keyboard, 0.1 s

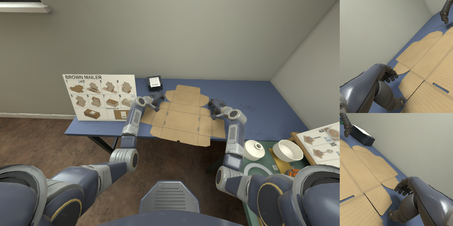R 294 626 510, -8 93 37, -19 -38 91, 53, tips 14 15 124, 21 82 125, 4 82 125, -12 83 122, -27 85 109. L -71 626 576, 20 93 32, -49 38 -78, 53, tips 13 -15 124, 21 -82 126, 4 -82 125, -12 -83 122, -28 -85 109. Base. Head 0 53. Camera 1433, 0 80 61, 100 0 0

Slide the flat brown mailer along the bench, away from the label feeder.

R> a1 q1 z5 thumb 0 -1 0 L> a1 s4 q1 z3
